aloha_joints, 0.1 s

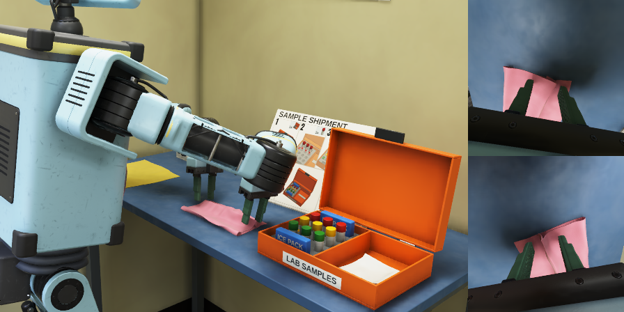R joints 71 32 -78 84 78 -83 -40, 461 -161 28, -14 13 -98, -99 0 14, 42. L joints 76 19 -86 77 80 -80 -32, 461 58 29, -14 -13 -98, 99 1 -14, 42. Torso joints 511. Base. Camera -535 -1215 636, 63 72 -28, 76 -65 2
[1.326, 0.326, -1.496, 1.344, 1.401, -1.395, -0.551, 0.38, 1.239, 0.567, -1.368, 1.467, 1.361, -1.444, -0.702, 0.38, 0.511, 0.000, 0.000, 0.000]

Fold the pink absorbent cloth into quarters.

[1.361, 0.336, -1.509, 1.371, 1.430, -1.402, -0.533, 0.38, 1.257, 0.577, -1.357, 1.493, 1.374, -1.468, -0.687, 0.38, 0.511, 0.000, 0.000, 0.000]
